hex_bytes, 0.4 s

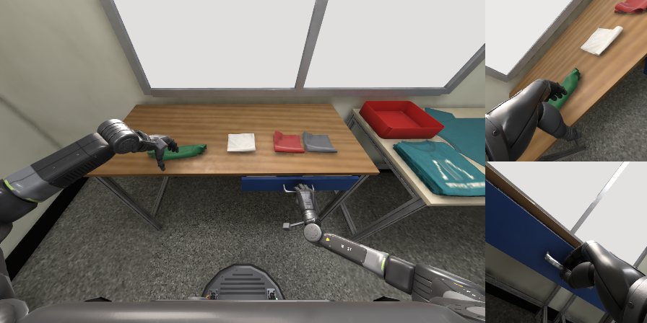R 257 687 401, 1 67 74, -2 -74 67, 1, tips 15 41 124, 20 57 125, 4 58 125, -12 60 121, -28 56 110. L -289 476 429, 0 100 0, -21 0 -98, 83, tips 15 2 125, 21 -96 126, 4 -95 125, -12 -96 122, -28 -97 106. Base. Head 0 49. Camera 1446, 0 76 65, 100 0 0

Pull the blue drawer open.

7FB7DB7C7800800800FFF80580A7EE80080080080080080080080080080080080080080080080080080021F800800800800800800800800800800800800800800800800800800800800
